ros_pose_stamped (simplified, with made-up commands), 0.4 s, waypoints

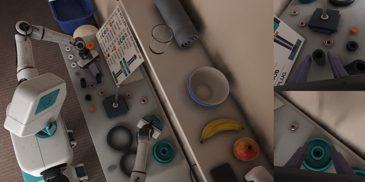R 630 -66 90, 51 34 -79, 56 -83 0, 67. L 422 325 72, 25 -56 -79, -91 -40 0, 51. Base. Camera 186 -373 1586, 26 32 -91, 92 -38 13
right_pose: {position: {x: 0.6304, y: -0.0658, z: 0.0899}, orientation: {x: -0.904, y: -0.277, z: -0.311, w: 0.093}}
right_gripper: {position: 0.0674}
left_pose: {position: {x: 0.4215, y: 0.3250, z: 0.0716}, orientation: {x: 0.792, y: -0.516, z: 0.273, w: 0.178}}
left_gripper: {position: 0.0511}
base: {forward: 0.0000, left: 0.0000, turn_left: 0.000}

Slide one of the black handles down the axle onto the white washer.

right_pose: {position: {x: 0.6304, y: -0.0659, z: 0.0899}, orientation: {x: -0.904, y: -0.277, z: -0.311, w: 0.093}}
left_pose: {position: {x: 0.4216, y: 0.3251, z: 0.0693}, orientation: {x: 0.793, y: -0.515, z: 0.273, w: 0.178}}
left_gripper: {position: 0.0219}
base: {forward: -0.0001, left: 0.0000, turn_left: 0.000}
